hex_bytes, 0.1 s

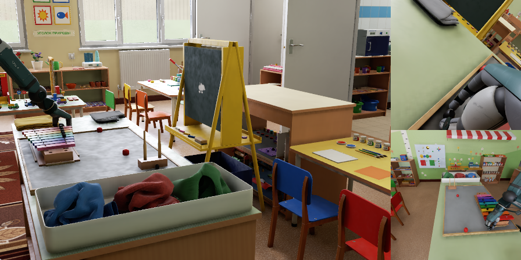R -619 507 1930, -9 99 11, 77 0 64, 7, tips 15 31 125, 15 63 126, 7 43 74. Base. Camera 534, 0 25 97, 100 0 0

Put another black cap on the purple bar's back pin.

7FB800805800800800F2E80482C8018087D8800800800800800800800
